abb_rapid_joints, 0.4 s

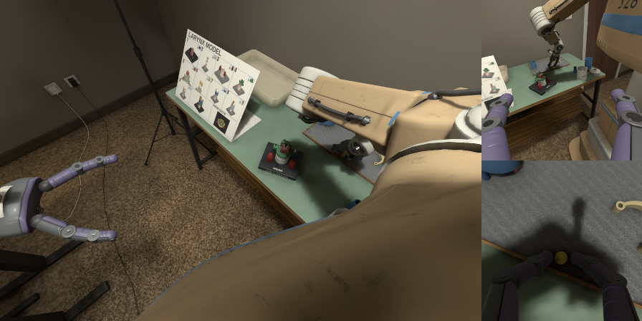R joints 67 8 128 98 31 -45 -29, 230 -619 26, 23 -41 -88, -87 -49 0, 23, tips 0 -20 146, 0 19 146. L joints 44 41 -32 105 -75 33 130, 315 90 341, -24 -93 -28, -96 26 -4, 126, tips 0 75 146, 0 -74 147. Torso joints 611. Base. Camera 75 -37 667, 46 -28 -84, -53 -85 0
T_ROB_R: MoveAbsJ [66.9,8.1,127.8,97.6,31.3,-44.9,-28.8], vmax, fine, tool0;
T_ROB_R: g_MoveTo 22.6;
T_ROB_R: Set_thumb [0.0,-20.2,145.8];
T_ROB_R: Set_index [0.0,19.0,146.4];
T_ROB_L: MoveAbsJ [43.8,40.7,-32.2,104.6,-74.5,32.6,129.6], vmax, fine, tool0;
T_ROB_L: g_MoveTo 126.1;
T_ROB_L: Set_thumb [0.0,74.6,146.0];
T_ROB_L: Set_index [0.0,-74.1,146.5];
Set_torso [611.0];
Set_base [0.0,0.0,0.0];

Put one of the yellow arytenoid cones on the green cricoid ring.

T_ROB_R: g_MoveTo 10.8;
T_ROB_R: Set_thumb [0.0,-13.7,145.8];
T_ROB_R: Set_index [0.0,12.2,146.4];
Set_base [0.2,0.0,0.0];
